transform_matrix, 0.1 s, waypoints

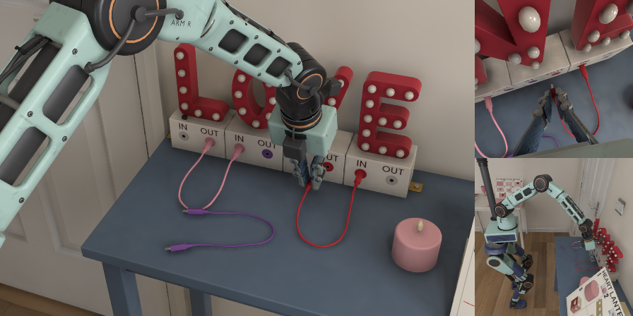R 624 -306 44, 32 -6 -95, -19 -98 0, 11. Camera -287 -421 817, 75 20 -62, 24 -97 -3
matrix: 0.930 -0.186 0.316 0.624 -0.177 -0.982 -0.058 -0.306 0.321 -0.002 -0.947 0.044; gripper: 0.011

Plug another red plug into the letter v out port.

matrix: 0.936 -0.155 0.316 0.618 -0.148 -0.988 -0.046 -0.312 0.319 -0.003 -0.948 0.050; gripper: 0.000
